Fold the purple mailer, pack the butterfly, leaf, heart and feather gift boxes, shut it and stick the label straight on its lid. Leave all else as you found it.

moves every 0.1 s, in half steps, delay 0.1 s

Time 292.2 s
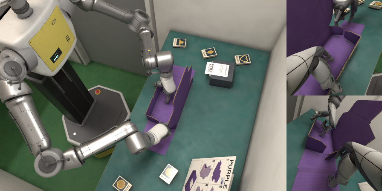C561 R488785351512599507570487570041t512511630i516590632m507547581r489544571e383728304 L486786406458589515443461573061t510503634i516398635m507453580r489456571e460745498

R538516560 Lt500499500
R551518543
R552518527 Li500471488
R544516514i500501500 Lt500499500i500470488
R528512505
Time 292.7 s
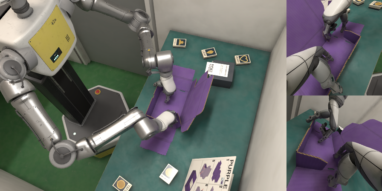C561 R497788366511599507570487570042t512511630i517591632m507547581r489544571e394732313 L486786407458589515443461573062t510504634i516397636m507453580r489456571e460745498

R512506502
R485496493
R450482478e454490458 Lt500499500
R432476458i500501500 Li499471489
R439478435
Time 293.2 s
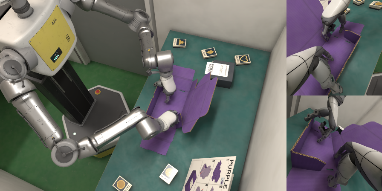C561 R496788365512599507570487570042t512511630i517591632m507547581r489544571e393732312 L486786407458589515443461573062t510503634i517397635m507453580r489456571e460745498

R455488423503508503500t501503497i500496497
R464498420506518508500t500504500i500495500m500500499 Lt500499500i499472490
R468506421509526511500t501512499i501487499m500500497r500500498
R470508421509530511500t500501498i499499498m500500499r500499500
R472516428507528511500t500500495i499499495m500500501
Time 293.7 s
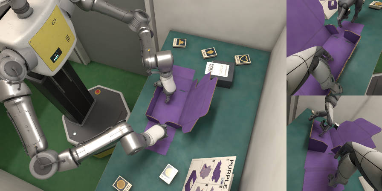C561 R483785345509599509578487561034t513516630i517585631m507547580r489544571e377727300 L486786407458589515443461573062t510503634i516397636m507453580r489456571e460745498

R478532443506522508500t500497496i499503495r500500501
R487534462505514506500t500501496i500498495m500500501 Li500471489
R494520486t501502497i501497497 Li500471488
Li500470488
Rt500502499i500499500
